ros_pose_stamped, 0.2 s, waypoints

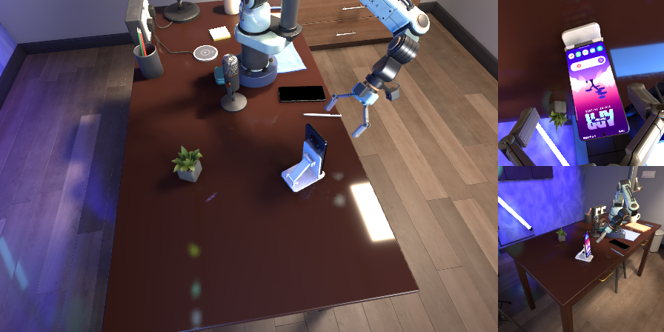R 202 408 161, 53 -23 -82, 40 92 0, 92. Camera 703 505 677, -43 -33 -84, -59 81 -2
pose: {position: {x: 0.2020, y: 0.4081, z: 0.1612}, orientation: {x: 0.196, y: 0.933, z: -0.063, w: 0.296}}
gripper: {position: 0.0916}

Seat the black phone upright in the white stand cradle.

finished: true
